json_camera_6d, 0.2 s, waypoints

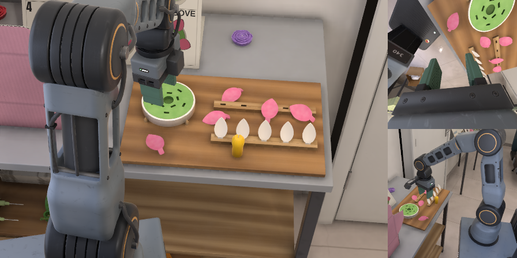R -64 -78 1187, 4 67 75, 39 -70 60, 48. Camera 1069, 0 -64 -77
{"arm": {"position": [-0.064, -0.078, 1.187], "rotation": [-0.921, -0.267, 0.285, 0.389, -0.698, 0.602], "gripper": 0.048}}

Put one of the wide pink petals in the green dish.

{"arm": {"position": [-0.072, -0.065, 1.213], "rotation": [-0.735, -0.487, 0.472, 0.677, -0.566, 0.470], "gripper": 0.048}}
